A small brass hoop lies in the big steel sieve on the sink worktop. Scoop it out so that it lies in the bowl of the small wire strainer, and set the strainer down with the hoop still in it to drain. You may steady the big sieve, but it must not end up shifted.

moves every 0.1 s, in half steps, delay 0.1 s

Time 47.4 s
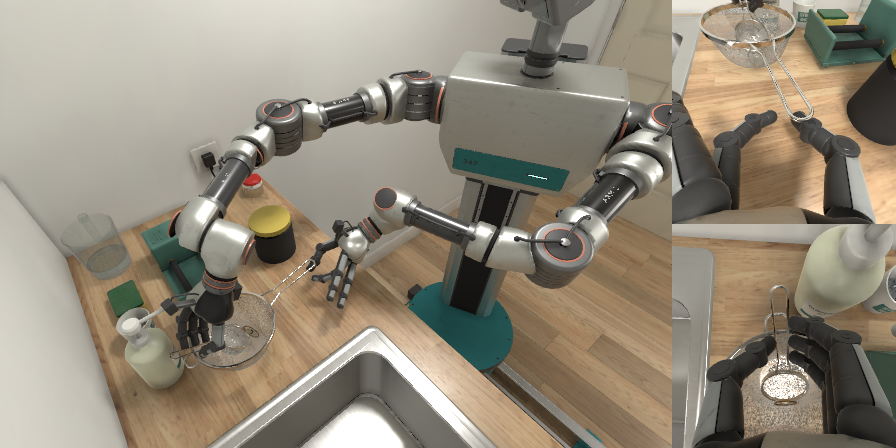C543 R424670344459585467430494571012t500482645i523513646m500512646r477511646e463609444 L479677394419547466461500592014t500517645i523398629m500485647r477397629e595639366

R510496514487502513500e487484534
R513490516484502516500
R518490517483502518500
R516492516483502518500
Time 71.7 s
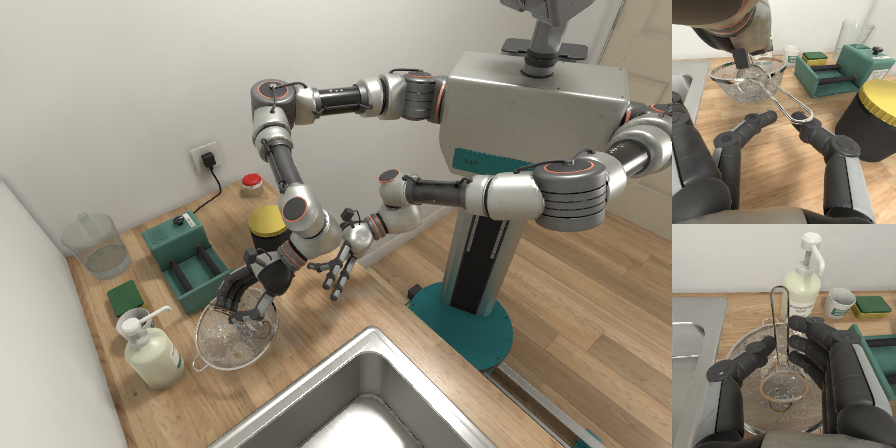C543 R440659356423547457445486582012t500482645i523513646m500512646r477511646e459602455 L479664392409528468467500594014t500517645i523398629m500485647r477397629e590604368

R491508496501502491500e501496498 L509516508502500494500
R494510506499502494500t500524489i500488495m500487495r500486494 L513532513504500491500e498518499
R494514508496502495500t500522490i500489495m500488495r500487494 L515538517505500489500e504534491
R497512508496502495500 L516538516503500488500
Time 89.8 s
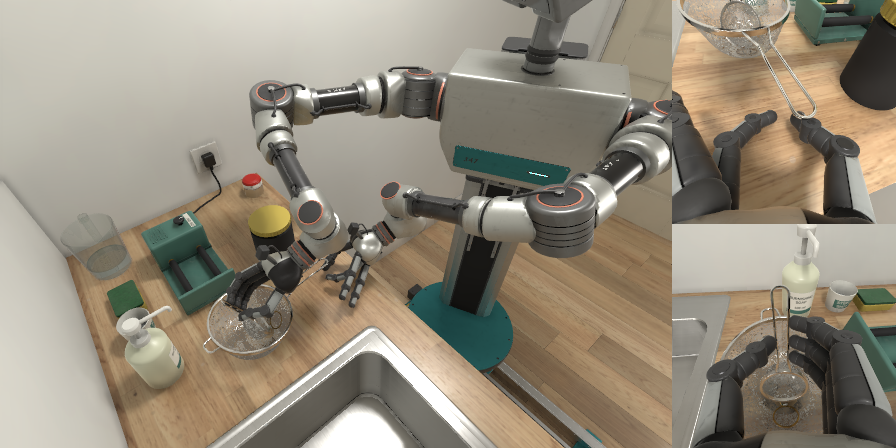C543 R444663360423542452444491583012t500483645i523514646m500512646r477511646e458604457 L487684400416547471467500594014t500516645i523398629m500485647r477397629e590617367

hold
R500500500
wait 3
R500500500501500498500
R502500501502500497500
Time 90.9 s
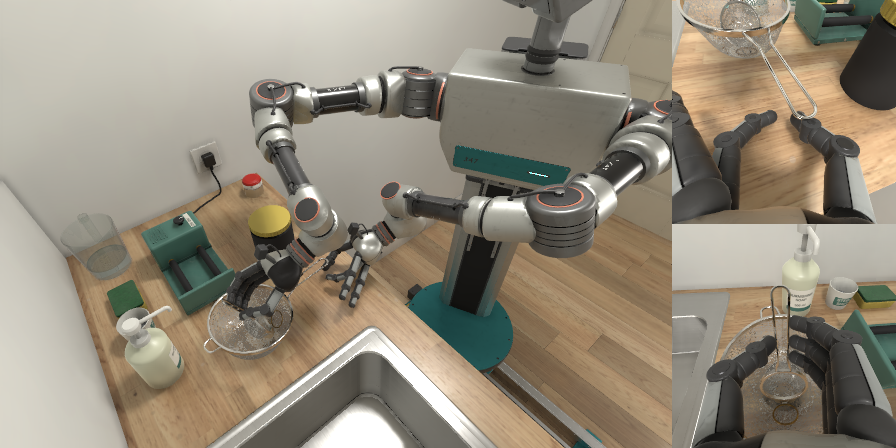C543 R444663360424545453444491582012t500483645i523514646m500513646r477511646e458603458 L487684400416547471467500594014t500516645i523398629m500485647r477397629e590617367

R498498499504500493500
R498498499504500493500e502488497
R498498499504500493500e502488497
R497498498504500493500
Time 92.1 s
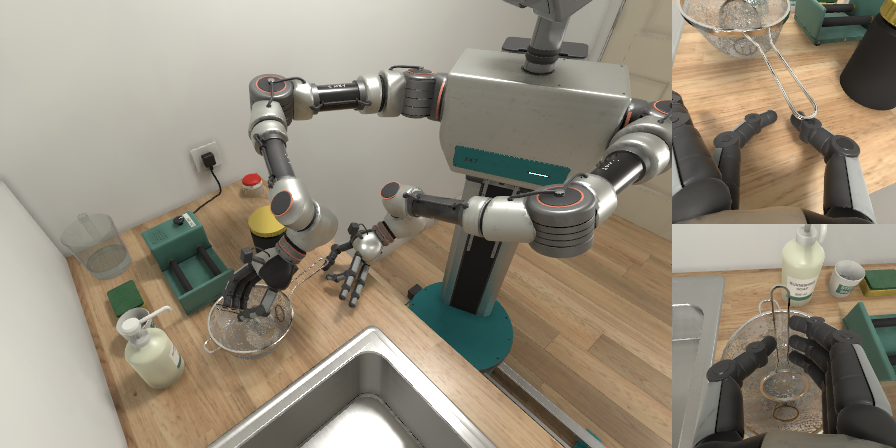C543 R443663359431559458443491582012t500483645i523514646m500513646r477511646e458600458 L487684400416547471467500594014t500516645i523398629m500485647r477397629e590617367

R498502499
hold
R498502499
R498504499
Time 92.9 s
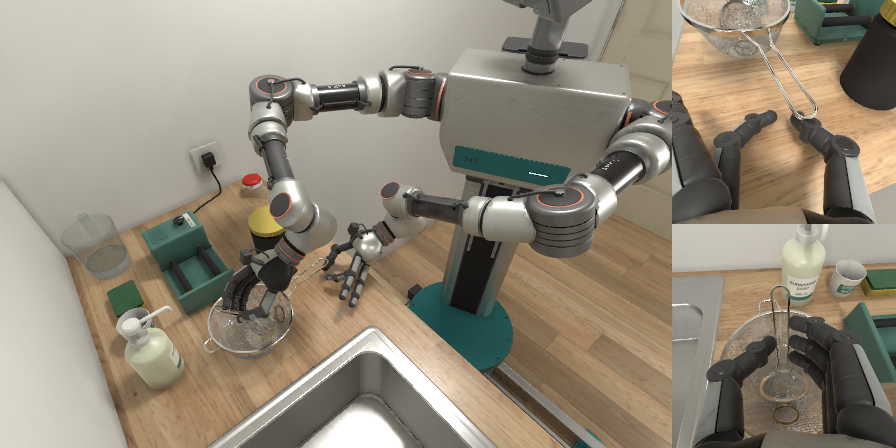C543 R443664359431559458443491582012t500483645i523514646m500513646r477511646e458601458 L487684400416547471467500594014t500516645i523398629m500485647r477397629e590617367

R500502500
R500502500
hold
Lt500499500
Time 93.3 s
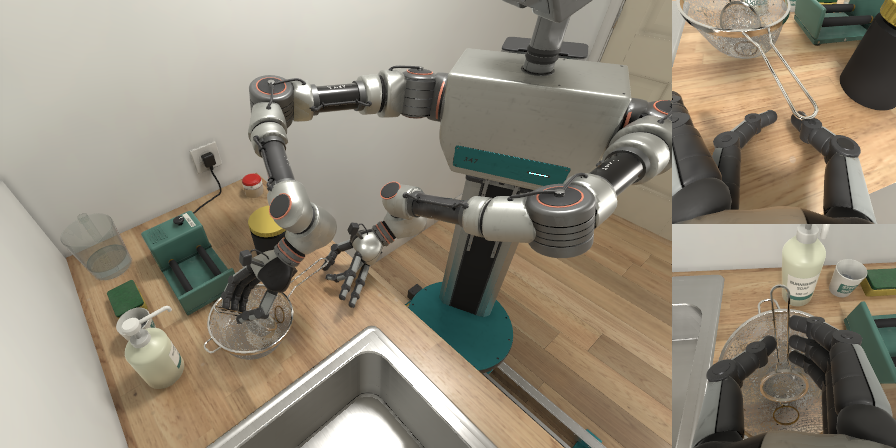C543 R443664359431559458443491582012t500483645i523514646m500513646r477511646e458601458 L487684400416547471467500594015t500517645i523398629m500485647r477397629e590617367

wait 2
R500500500501500498500
R497500501501500496500
R497500501503498492500
R498500499506498492500 L502500501
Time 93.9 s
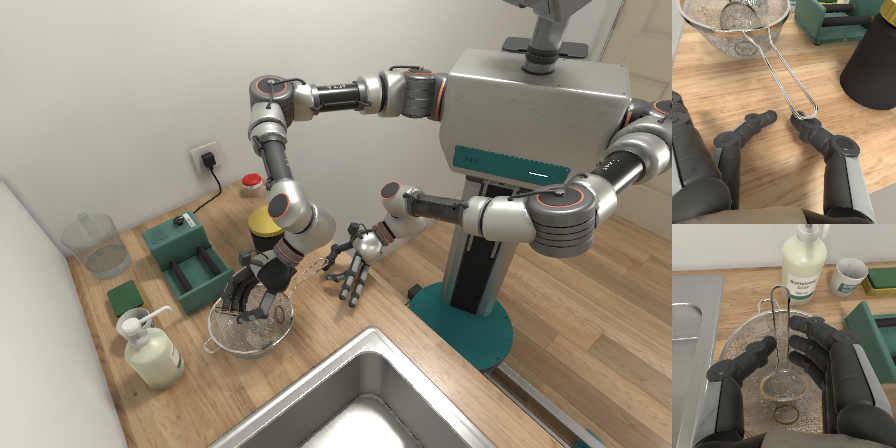C543 R442665359432560458443492582012t500483645i523514646m500513646r477511646e458601458 L487684400416547471467500594014t500516645i523398629m500485647r477397629e590617367

R497500498506500492500
R498500496506500492500
R497500498506500492500
R497500498506500492500
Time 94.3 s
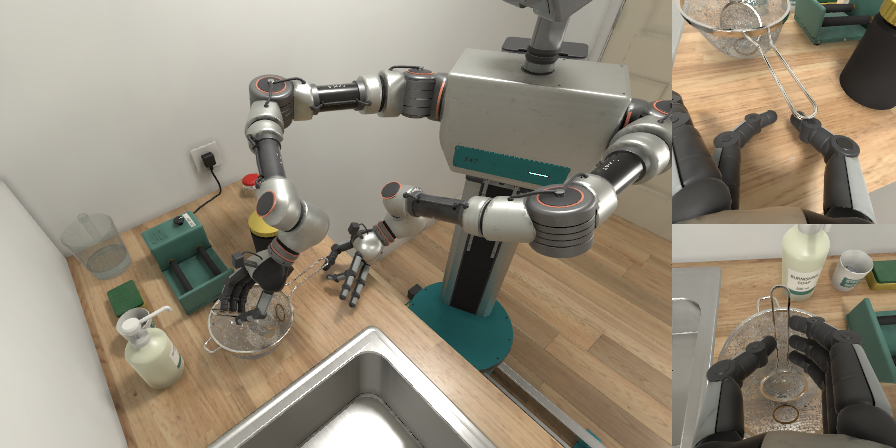C543 R442665359436566461442492581012t500483645i523514646m500513646r477511646e458601458 L488684400416547471467500594014t500516645i523398629m500485647r477397629e590617367

R495502497507500490500
R495502497507500490500 L502500501
R497500498506500492500 Lt500501500
R498500499504500493500
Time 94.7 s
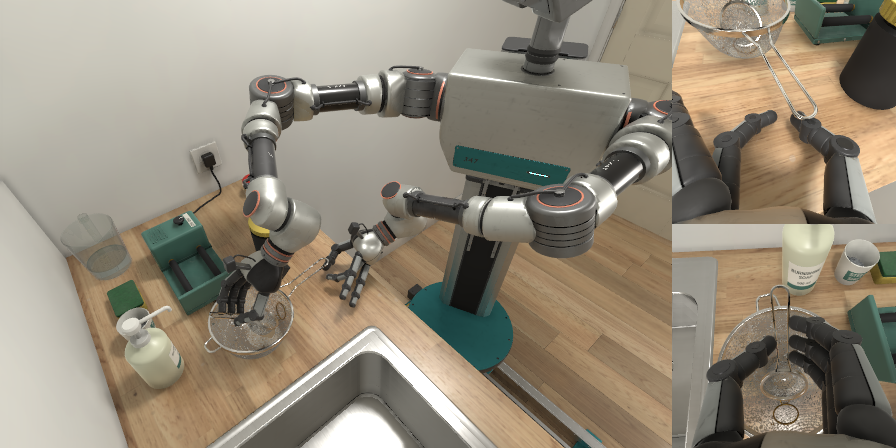C543 R441665358441572464441492581012t500483645i523514646m500513646r477511646e458601457 L488684400416547471467500594014t500516645i523398629m500485647r477397629e590617367

R501500498503500495500
hold
hold
Lt500499500
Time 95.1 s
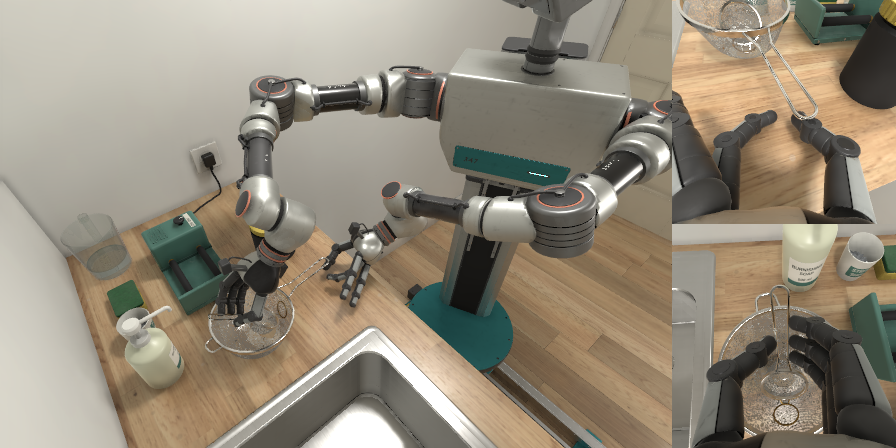C543 R441665358444575466441492580012t500483645i523514646m500513646r477512646e458601457 L488684400416547471467500594014t500517645i523398629m500485647r477397629e590617367

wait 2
R498500499502500497500
R497500498506500494500
R495502497507500493500 L500496500
R493502496507500490500 L499492497499500502500
R489504495508500488500 L499488497498500503500t500500499
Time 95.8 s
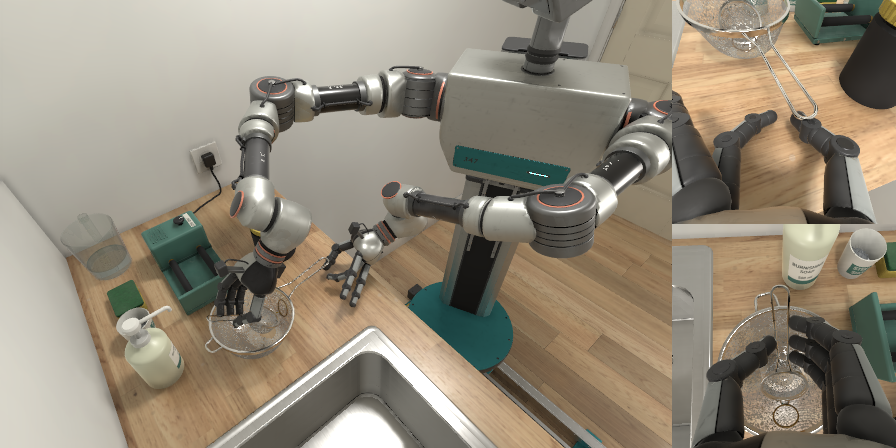C543 R440666357446578468441492580012t500483645i523514646m500513646r477511646e459601456 L488684400416547471467500594014t500516645i523398629m500485647r477397629e590617367

R487504494509500487500 L498482499499500504500
R488504492509500487500 L496478495498500506500
R490506491509500487500 L494476494497500508500
R490506491509500487500 L496474495497500508500t500500501
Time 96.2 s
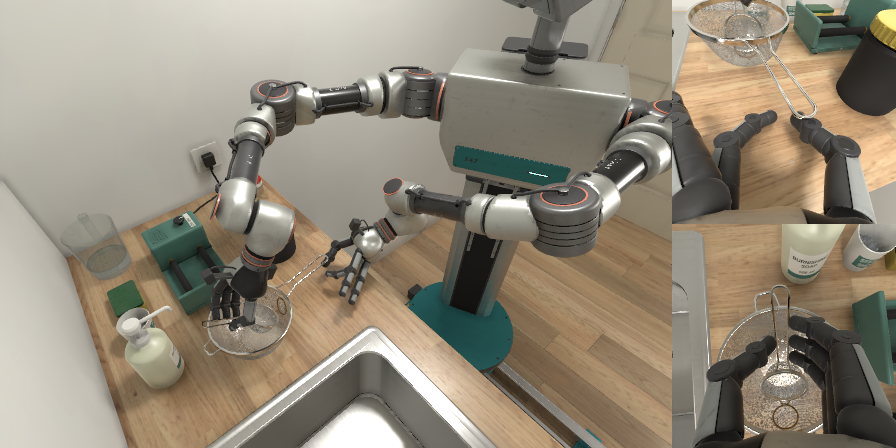C543 R438667356454585474440492580012t500483645i523514646m500513646r477511646e460602453 L487680399415543470467500594014t500516644i523398629m500485647r477397629e591615366

R490506491509500487500 L496474495497500508500
R490506491508500488500 L494474494497500508500e498480499
R490506493507500490500 L496476492497500508500e495472504
R493504496506500492500 L496482495e497474505
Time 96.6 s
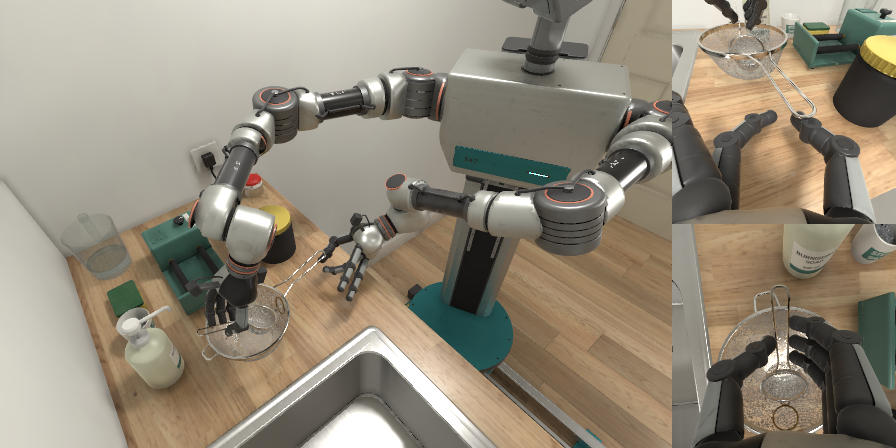C543 R436668354463591480439493579012t500483645i523514646m500513646r477511646e461604448 L486674398413538469467500594014t500517645i523398629m500485647r477397629e591612365

R495502497506500494500 L495486497498500503500e494476508
hold
L500498500
hold
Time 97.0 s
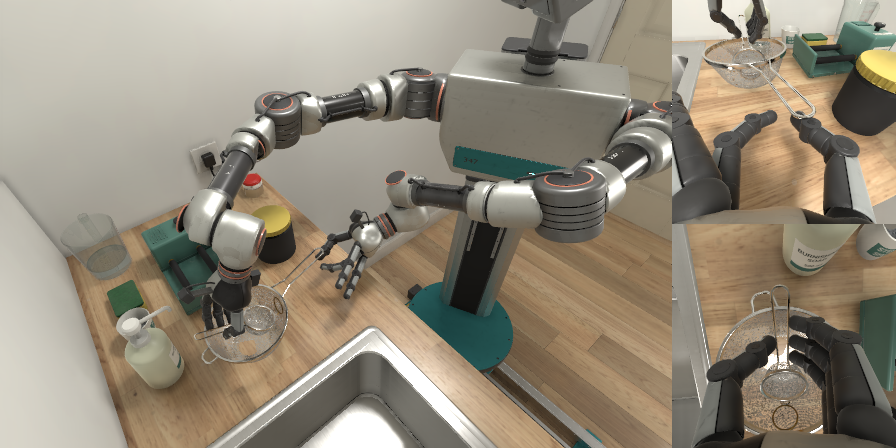C543 R435669353467593484439492579012t500483645i523514646m500513646r477511646e463605445 L485671397411535469467501595014t500516645i523398629m500485647r477397629e590608367

R500500500
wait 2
R502496501501500498500 L500498500
R502492501 L500496500
R502492501502500497500 L500494500
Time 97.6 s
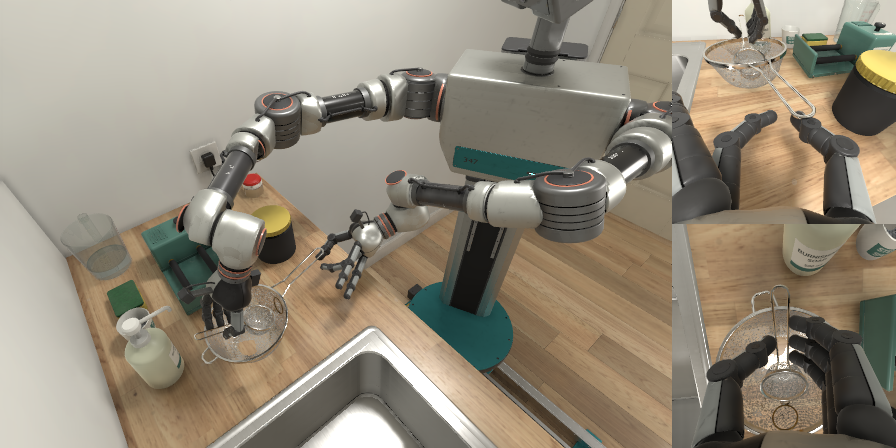C543 R435669353467593484439492579012t500483645i523514646m500513646r477511646e463605445 L485671397411535469467501594014t500516645i523398629m500485647r477397629e590608367

R503492499 L498494499
R501494498503502495500 L499494497
R498494499503500495500 L499492497501500503500t500500499
R498496499503500495500 L499492497
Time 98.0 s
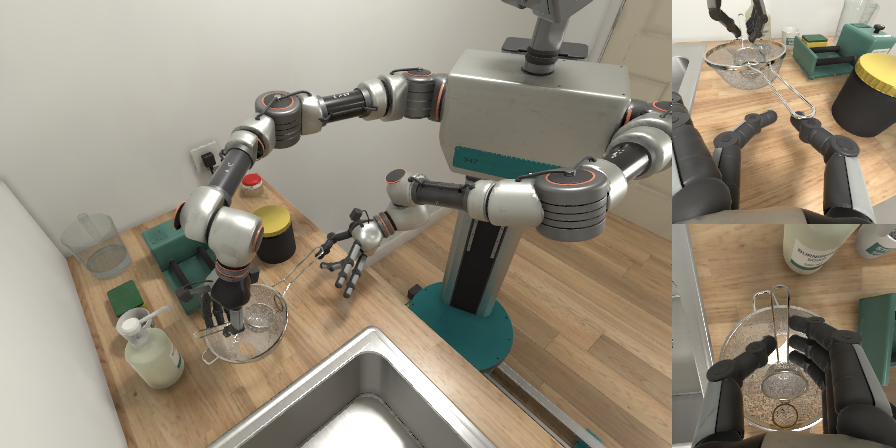C543 R435667353470594486439493579012t500483645i523514646m500513646r477511646e463604444 L485670397411535469467501594014t500516645i523398629m500485647r477397629e591607366

R498496499503500495500 L498494499t500501499
hold
L500498500
hold
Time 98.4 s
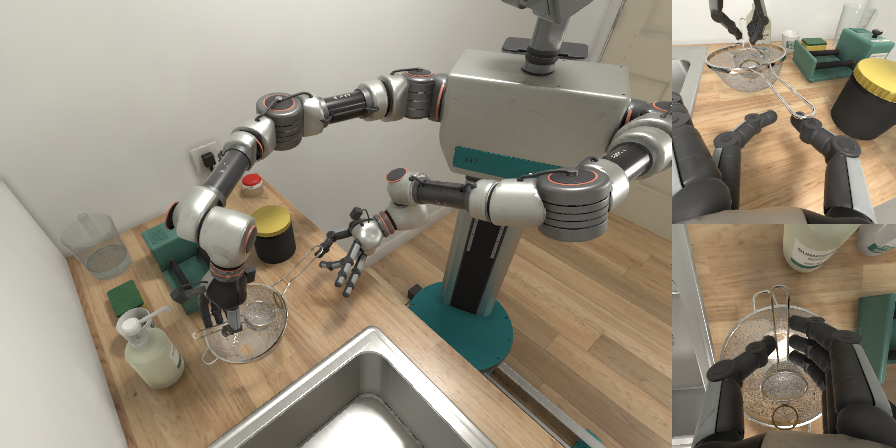C543 R435666353473595487439493579012t500483645i523514646m500513646r477511646e464604442 L485668396411534469467500594014t500517644i523398629m500485647r477397629e591607366

hold
Lt500500501
hold
L498498499
R496500495503500495500 L494484494499500502500t500499500
R490500491508500488500 L491466489498500503500
R486500488512502486500 L485456483499500504500
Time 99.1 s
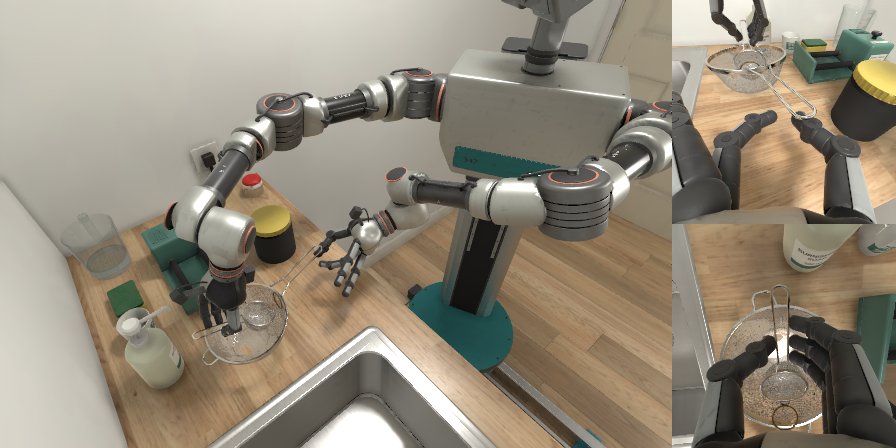C543 R434666353474596488439493579012t500483645i523514646m500513646r477511646e464605441 L484667396411533469467500594015t500517645i523398629m500485647r477397629e591606366

R484502484513502485500 L483452479498500506500
R485502483512500486500 L482452476498500506500t500499500
R490500486509500487500t500523490i500487495m500487495 L483458479499500504500e503476499
R494500494t500526487i500485494m500485494r500484492 L489474488
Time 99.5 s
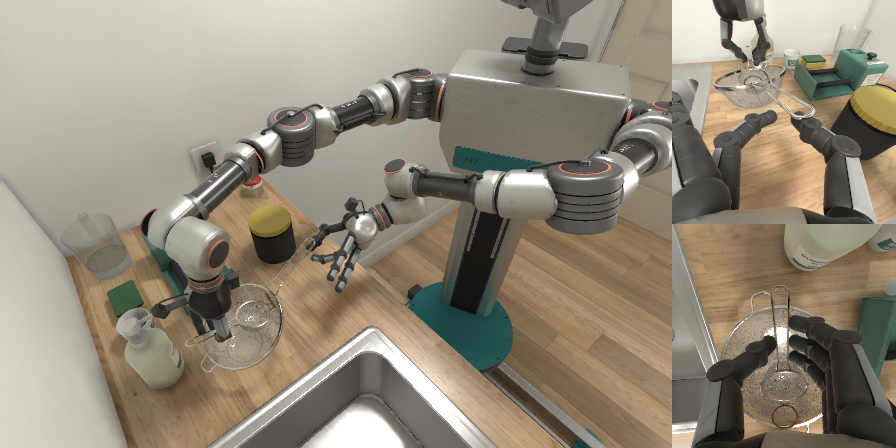C543 R431667350485599497438493578012t500483645i523514646m500513646r477511646e473607428 L481657391410529469467500594014t500517645i523398629m500485647r477397629e593601365

Rt500523490i500487495m500487495r500485494
Rt500522490i500488495r500486494 L499500502499500502500
Rm500488495
Lt500501500
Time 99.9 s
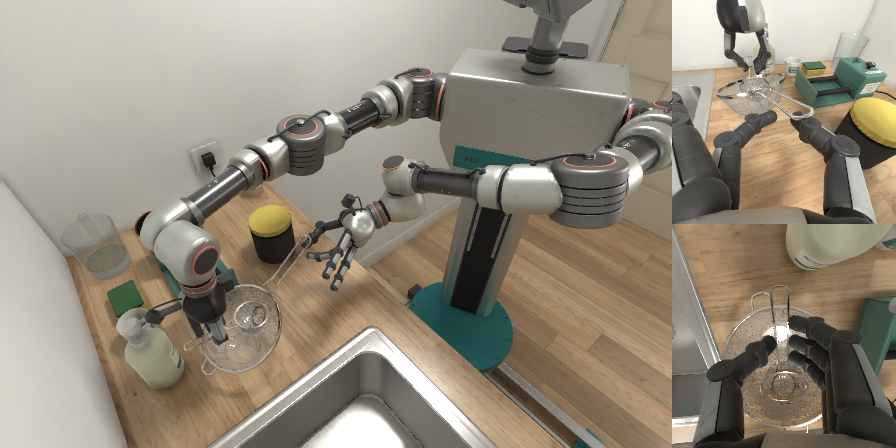C543 R431667349489599499438494578012t500483645i523513646m500512646r477511646e477608423 L479653390409528468467500594014t500516645i523398629m500485647r477397629e593599365

hold
hold
hold
R498496499 L504508505501502498500
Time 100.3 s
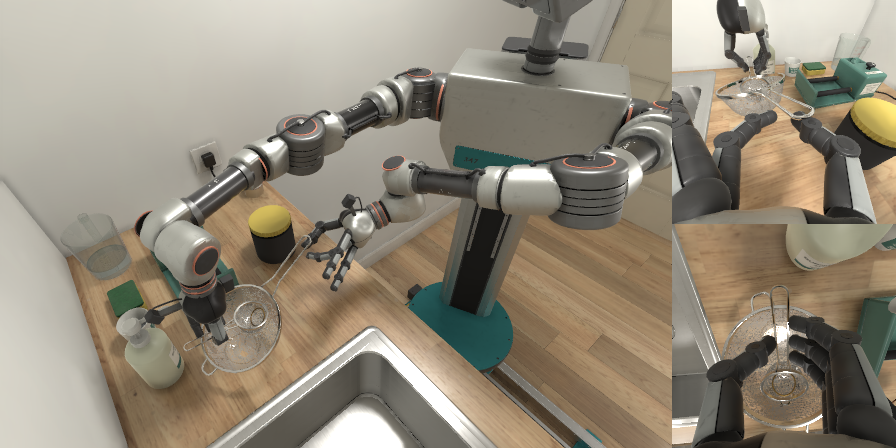C543 R431667349488599499438494578012t500483645i523513646m500512646r477511646e476608423 L479653390409528468467500594015t500517645i523398629m500485647r477397629e593599365

R498490499 L508518510501502496500
R501484498501500498500 L513528516503502492500
R503478502 L514538522504502491500t500499500
R506474506502500497500 L514548526503504488500
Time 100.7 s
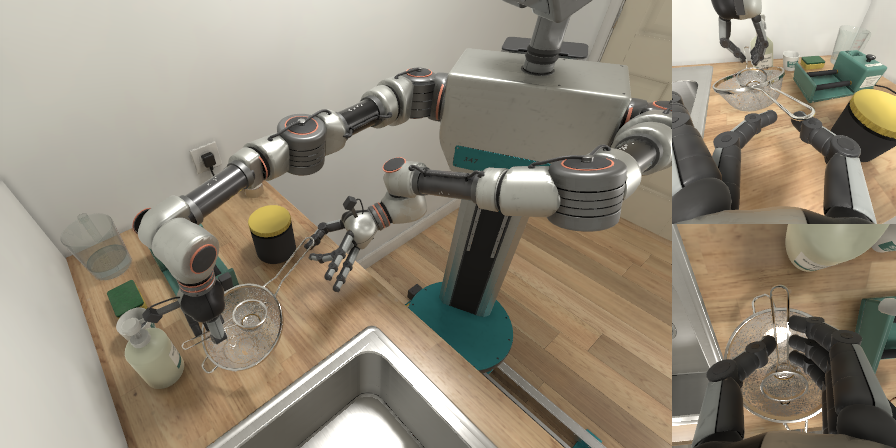C543 R431665349489599499438494578012t500483645i523513646m500512646r477511646e478607422 L481657392410531470468500595015t500517645i523398629m500485647r477397629e593600365

R506470509504500493500 L513554531503504488500
R512466511506500492500 L512558529504504486500
R517464511507500493500 L507558526504504486500
R520464513508500491500 L502552526503502488500e493544507
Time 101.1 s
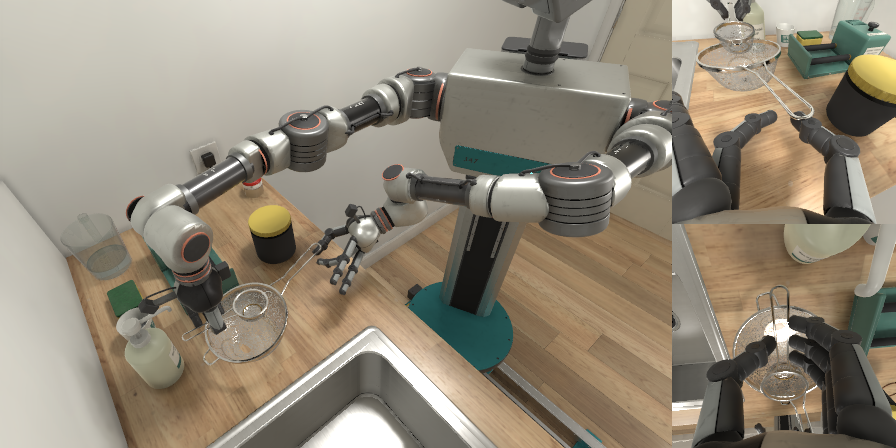C543 R432658350493600502438494578012t500483645i523513646m500512646r477511646e478604421 L484669398412540473471500596014t500516645i523398629m500485647r477397629e591605366

R524466518507500490500 L502546523503502488500
R525470520507500490500t500523489r500485493 L500540517502504489500
R526476522508500488500 L498534513503504492500e499526502
R526484522509500487500t500526487i500486494m500485494r500484492 L501528510503502492500e504536498
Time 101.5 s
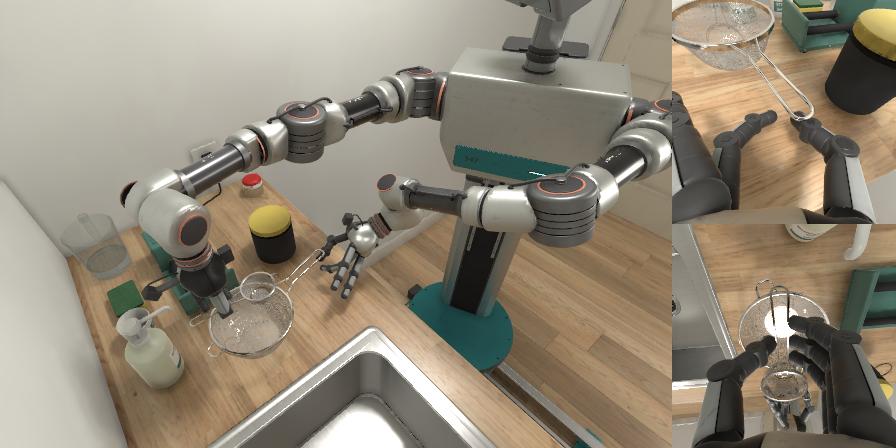C543 R438651354499600507438494578012t500483645i523513646m500512646r477511646e477600423 L484680403416548476473501596014t500516645i523398629m500485647r477397629e589612368

R525492520509500490500t500529485i500484494m500484493r500482492 L501520506e505530496
R520498516508500491500t500531483i500484493m500483492r500481491 L502512504501500498500
R517502514507500490500t500526487i500486494m500486494r500484493 L502510504
Rt500521490i500489495m500488495r500487494
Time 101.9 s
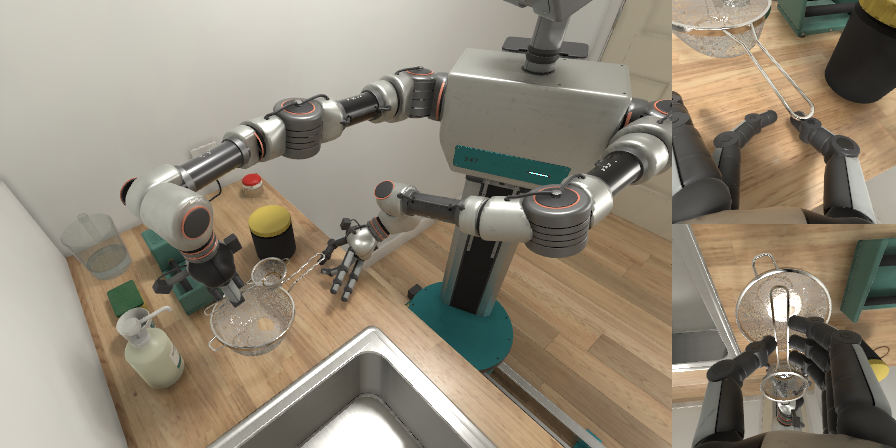C543 R443649358507599513437494577012t500483645i523513646m500512646r477511646e476599425 L485685405417552478474500597014t500516645i523398629m500485647r477397629e589618368

hold
hold
L505500503501502498500t500503500m500498500
L510498507501504496500t500505500m500495500
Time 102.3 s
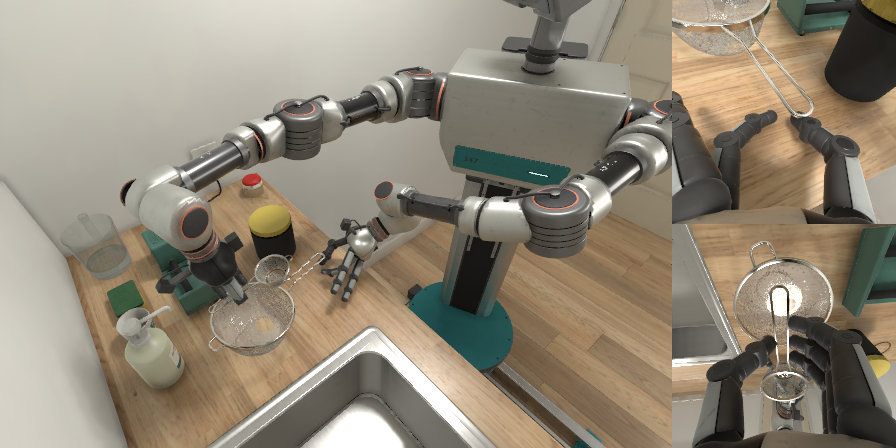C543 R444649359510598514437495578012t500482645i523513646m500512646r477511646e476600425 L485685405417552478474500597014t500516645i523398629m500485647r477397629e589619368

L513494513501508496500t500505500
L513490516501510496500
L509484511501508496500
L503478507501508496500
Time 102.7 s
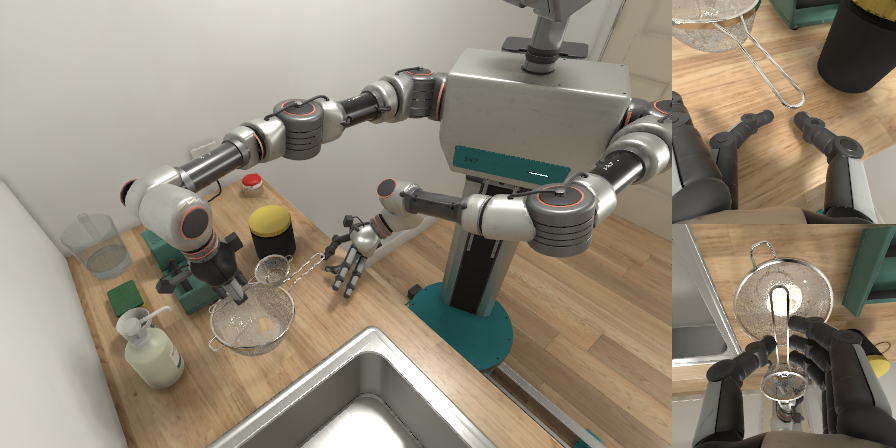C543 R444649359510598515437495578012t500482645i523513646m500512646r477511646e476600425 L487684408418554482479500598023t500521645i523398629m500480647r477397629e590616367

L497480501501508496500
L493484493502506497500
L488492489502504497500
L485496490501504498500
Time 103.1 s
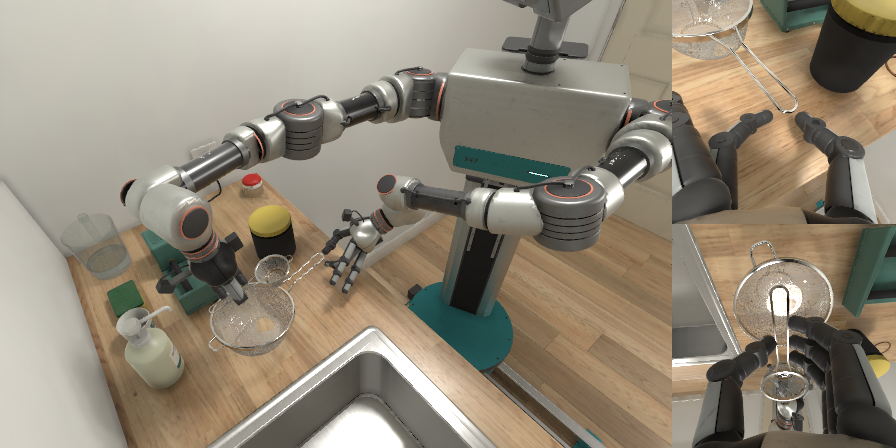C543 R444649359510598515437495578012t500482645i523513646m500512646r477511646e476600425 L487680408419557487484500599024t500521645i523398629m500480647r477397629e591612366

L482498495
Re500502500 L480500501e496516507
L476502503e496530507
L474500502e493524510
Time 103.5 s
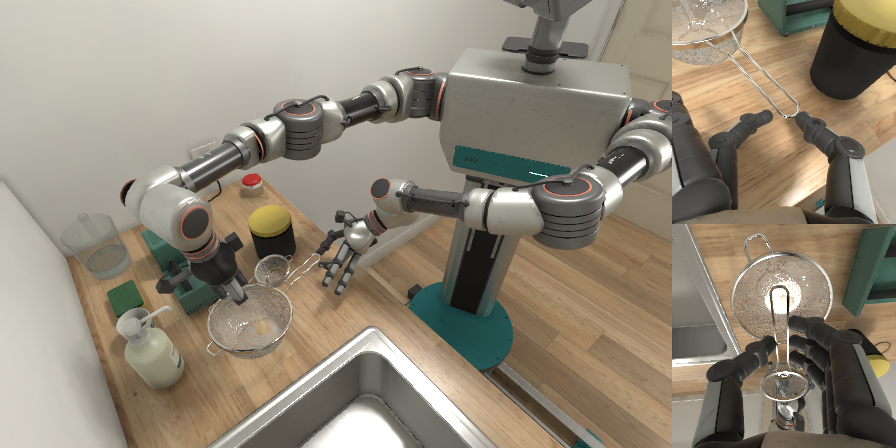C543 R444649359510598514437495578012t500482645i523513646m500512646r477511646e476600425 L483680407419558489486500599024t500522645i523398629m500480647r477397629e590612367

L476500493e494510508
L478500483e497504505
L481500478e500498500
L485500473
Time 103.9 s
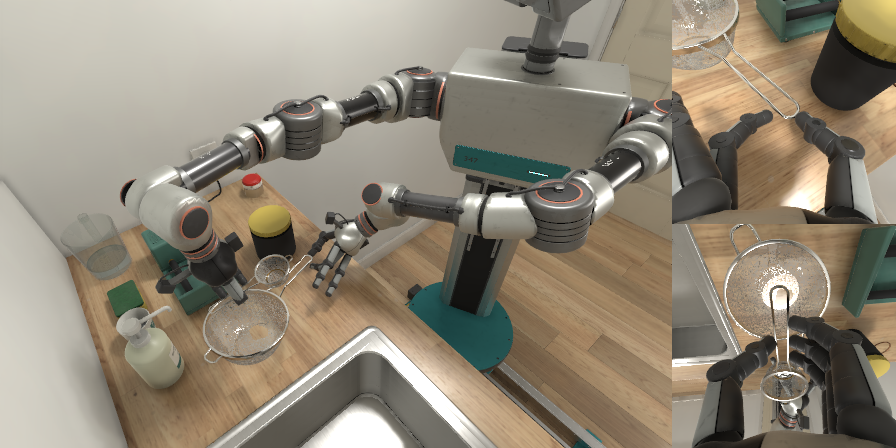C543 R444649359510598515437495578012t500482645i523513646m500512646r477511646e476600425 L478680406419558488486500599024t500522645i523398629m500480647r477397629e589615369

L488500471
L493500474
L497500486
hold
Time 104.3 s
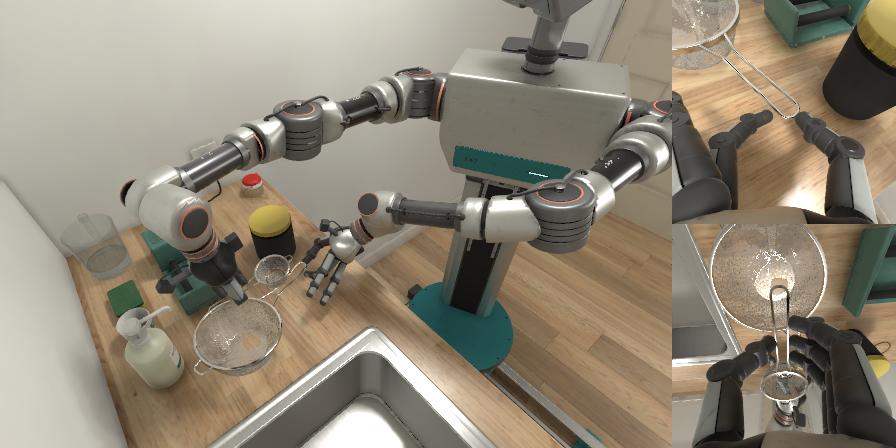C543 R444649359510598515437495578012t500482645i523513646m500512646r477511646e476600424 L475680400419558488486500599024t500522645i523398629m500480647r477397629e589615368

L500500500
hold
L502500497
L512500489
L524500482500498500500
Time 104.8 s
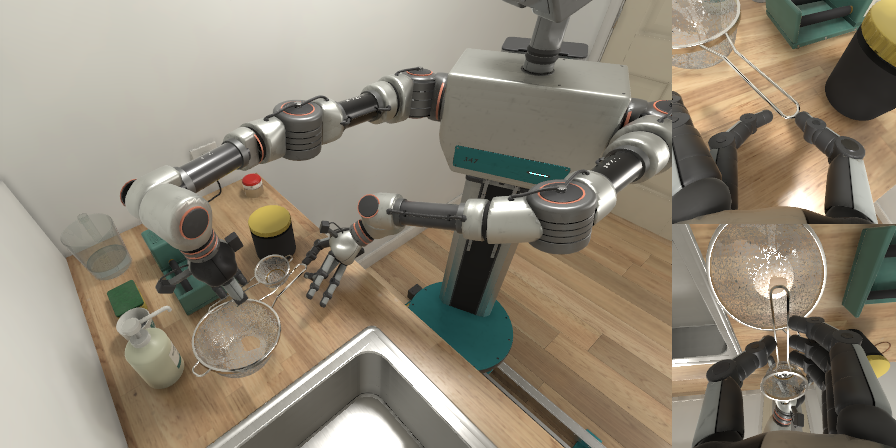C543 R444649359510598515437495578012t500482645i523513646m500512646r477511646e476600424 L475680399419558489486500599024t500522645i523398629m500480647r477397629e590615368

R502500501 L529500478500494500500
L530500477500490500500
L528500476500490500500
L527500475500490500500
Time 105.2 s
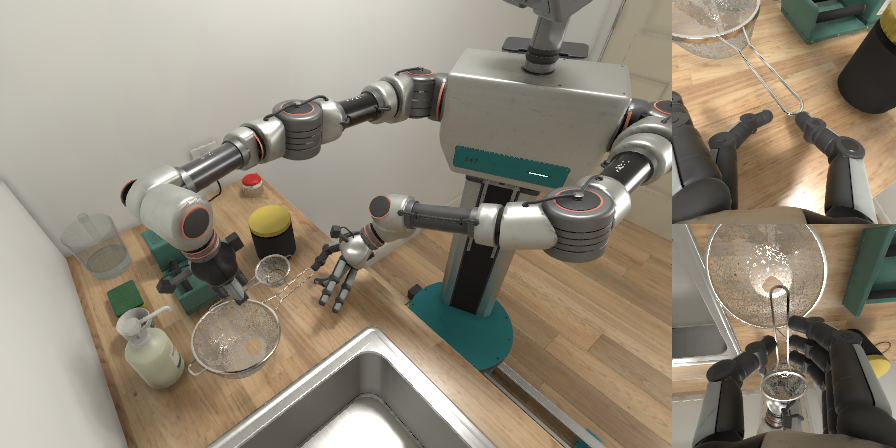C543 R444649360510598515437495577012t500482645i523513646m500512646r477511646e475600425 L482680394420557484481500598024t500522645i523398629m500480647r477397629e594615363

L527500475500492500500
L524500475500492500500
L520500477500494500500
L516500480498496499500
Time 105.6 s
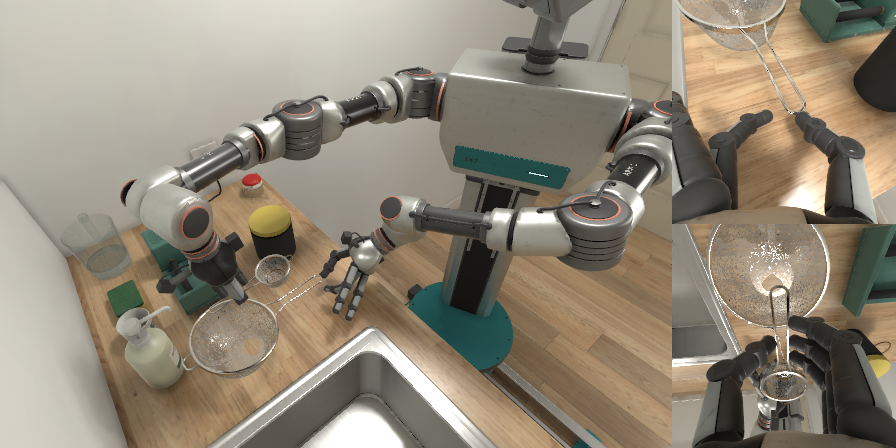C543 R444649360510598515437495578012t500482645i523513646m500512646r477511646e475600425 L487680388420557479475500597024t500522645i523398629m500480647r477397629e598615358

L511500483498496499500
L507500486e507494493
Rt500522490i500490496 L505500489e506494494
L502500494e500494500
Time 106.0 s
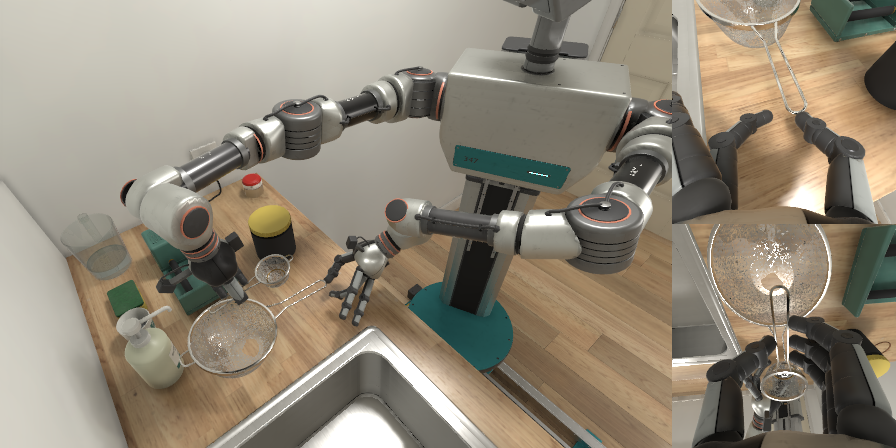C543 R444649360510598515437495578012t500482645i523513646m500512646r477511646e475600425 L490680384421557477473501596024t500522645i523398629m500480647r477397629e600614356

L499502497
hold
hold
hold
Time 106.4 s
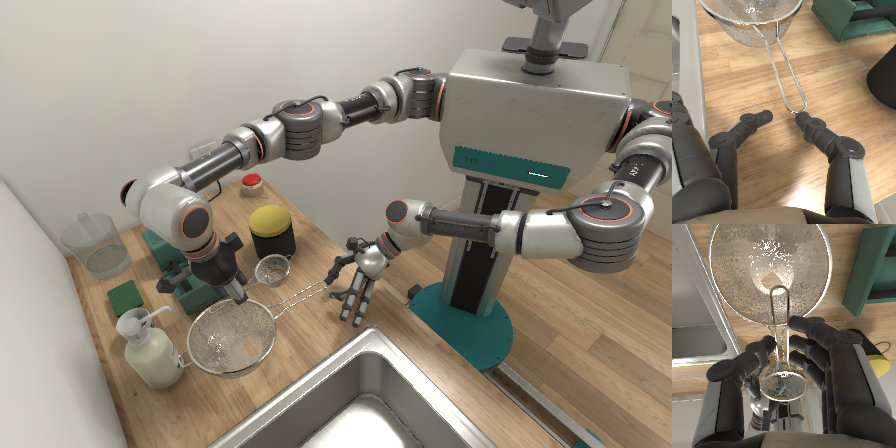C543 R444649360510598515437495578012t500482645i523513646m500512646r477511646e476600425 L490680384421557477473501596024t500522645i523398629m500480647r477397629e601614356

hold
L502500501
hold
L503500502
L505500503
L507500504
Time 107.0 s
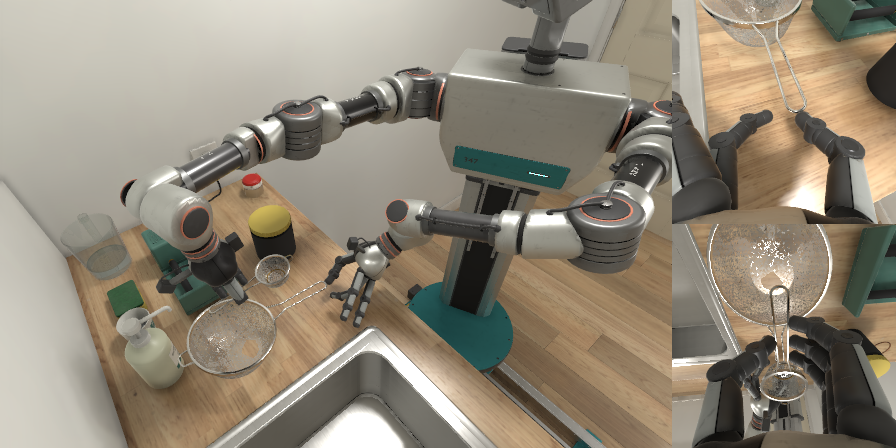C543 R444649360510598515437495578012t500482645i523513646m500512646r477511646e476600425 L490680384421557477473501596024t500522645i523398629m500480647r477397629e601614355

L508498506
L513496506
hold
hold
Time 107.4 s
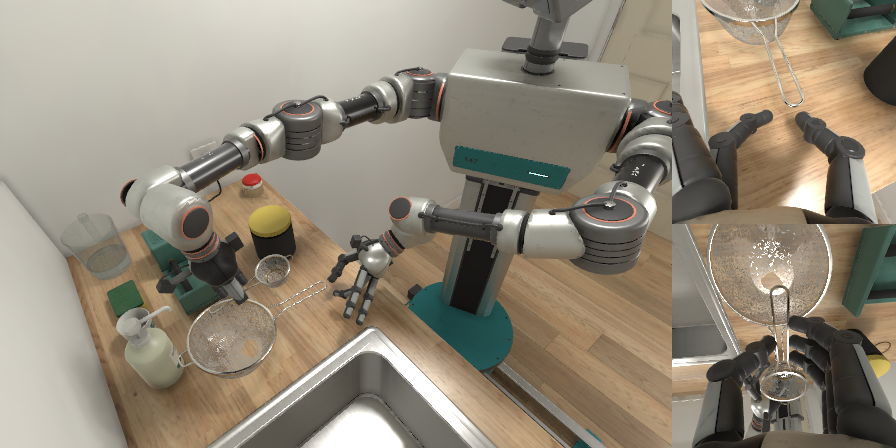C543 R444649360510598515437495578012t500482645i523513646m500512646r477511646e476600425 L492679385421557477473501596024t500522645i523398629m500480647r477397629e602613355

hold
R515502520500512500500 L528482502
R533502541501526498500e444496580 L559462501
R540500551499532497500t500524489i500489496m500487495r500486494 L577452496501498498500
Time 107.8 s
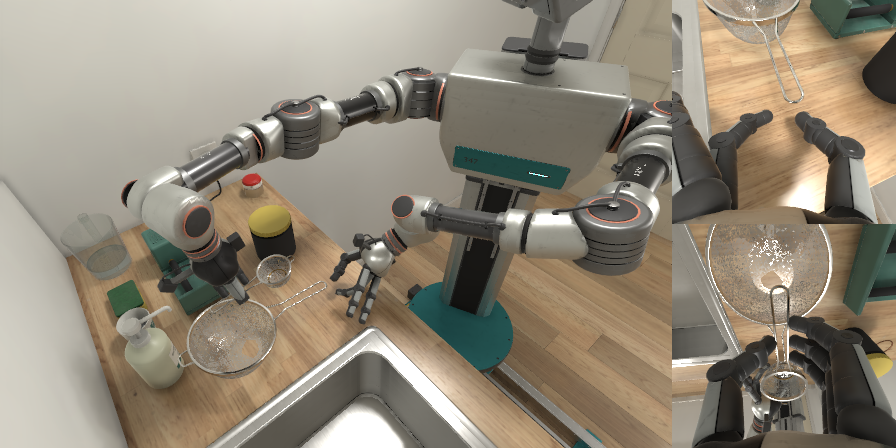C543 R446649361510598514440495580012t500482645i523513646m500512646r477511646e473600429 L495678385421557477473500596024t500522645i523398629m500480647r477397629e603612353

R541498550499534497500t500527486i500487495m500485493r500484493 L583450488502496497500
R538500545501536496500t500530484i500485494m500484493r500483492 L587452479503494495500
R534504540501536496500t500531483m500483492r500482491 L585454470502494494500e566448467
R532504538501536496500 L584456465503492492500e567446473
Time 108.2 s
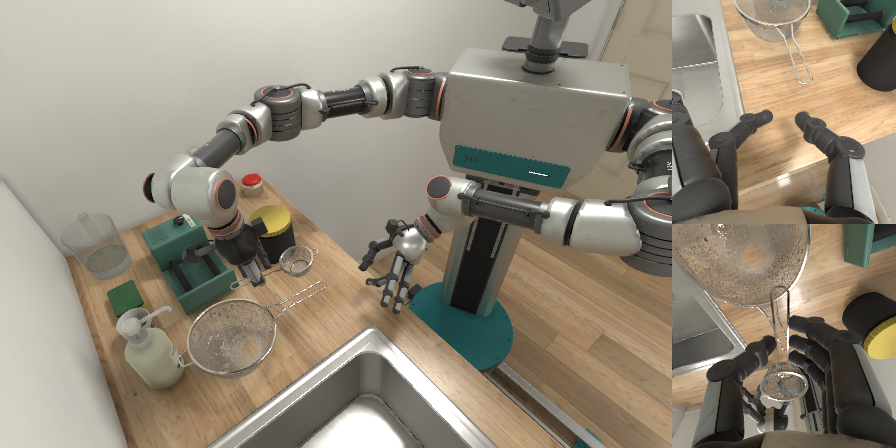C543 R454649372514598511462495592012t500483645i523513646m500512646r477511646e462601446 L513667383423559476470500595024t500522645i523398629m500480647r477397629e616603344

R532502538501536496500 L585458463504490491500e573452474
R532502538501536496500 L586460462504490491500e579456476
R531502536501536496500 L585464456504490491500e584458479
R531504533501534496500 L584466450505490489500e588460484
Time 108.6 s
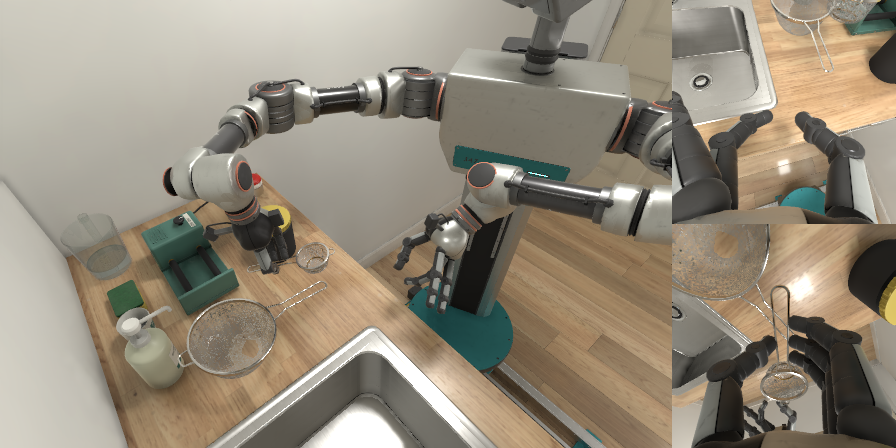C543 R461650380518598506488496599012t500483645i523513646m500512646r477511646e458603458 L532658375428564473464499593024t500522645i523398629m500480647r477397629e633593338

R531504533501534496500 L582468449503490488500e590464488
R531504533499536497500 L581470448502490489500e592468492
R531506533501536498500 L582472447504490491500e599474497
R531506533501534496500 L581474444504490491500e604480500
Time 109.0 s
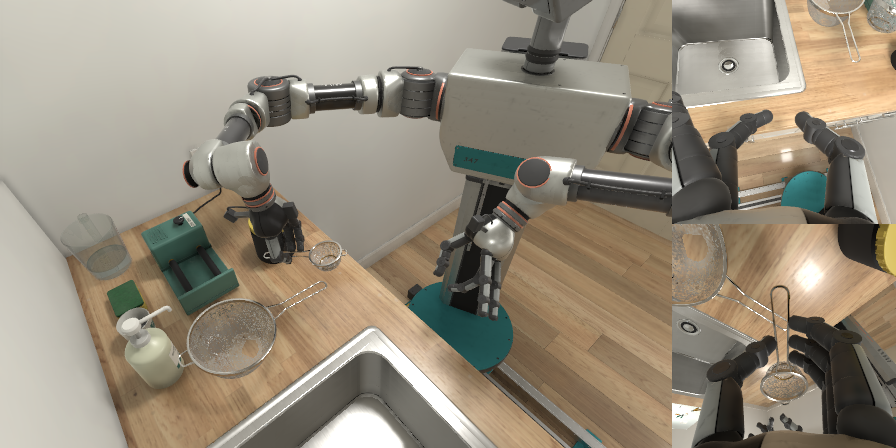C543 R468651387521598500516496599012t500483645i523513646m500512646r477511646e455604469 L550651364435569469457500590024t500522645i523398629m500480647r477397629e653585335

R532506531501534496500 L581478441504490491500e602488506
R532506531499534497500 L572482447503492492500e594494508
R533508530499534497500 L556484456e577496511
R532510531499536497500 L532492474502498497500e546500507
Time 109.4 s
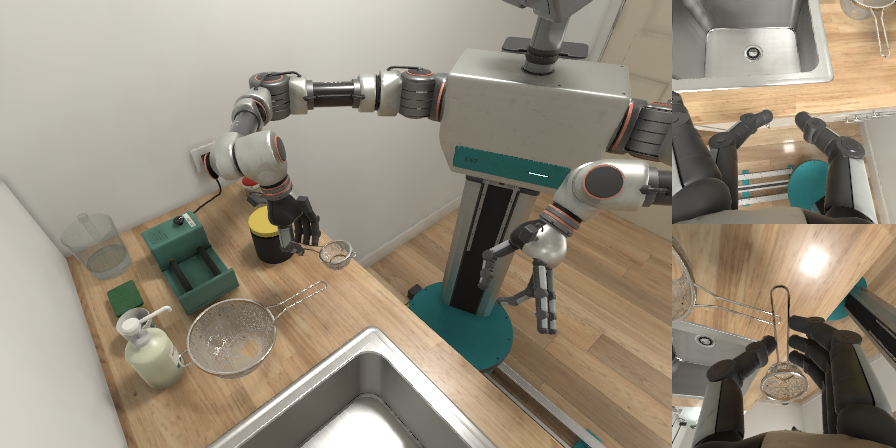C543 R475653394521598494541496591012t500483645i523513646m500512646r477511646e454605479 L568646352441573467451500587024t500522645i523398629m500480647r477397629e675582336

R532512531499536497500 L511498491501498498500
R533516530499534497500
R536518529499534497500
R538522530498534499500
